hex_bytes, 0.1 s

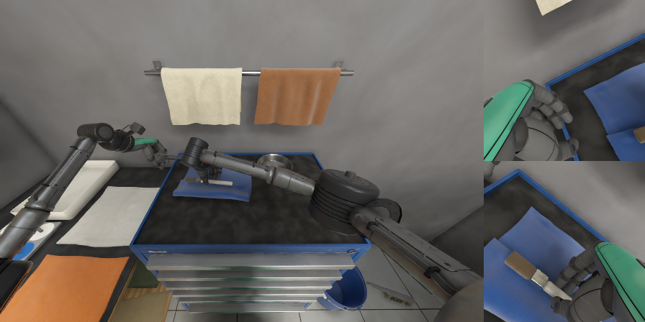R -130 423 437, 0 100 1, 2 -1 100, 9, tips 15 33 124, 21 57 126, 4 57 125, -13 55 122, -27 53 109. L -299 379 479, 31 95 -1, -6 1 -100, 20, tips 15 -29 124, 21 -65 125, 4 -65 125, -13 -65 122, -27 -67 109. Base. Head 0 36. Camera 580, 0 61 79, 100 0 0

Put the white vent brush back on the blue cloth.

7ED8108118017FE7D2FFF800800800800800800800800800800800800800800800800800800800800800C9E800800800800800800800800800800800800800800800800800800800800
